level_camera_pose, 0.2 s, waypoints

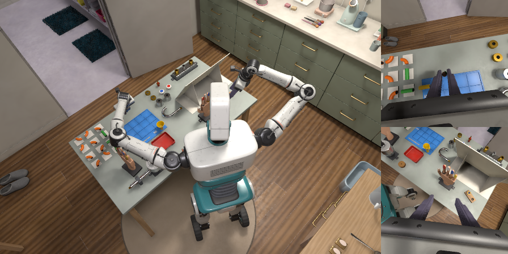R 153 1216 1047, -38 91 14, 34 0 94, 70. L -546 1403 1086, -28 91 30, 75 0 67, 17. Base. Camera 1526, -6 83 55, 100 7 0
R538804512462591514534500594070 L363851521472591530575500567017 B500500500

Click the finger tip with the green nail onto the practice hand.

L378844521481591536588500547000
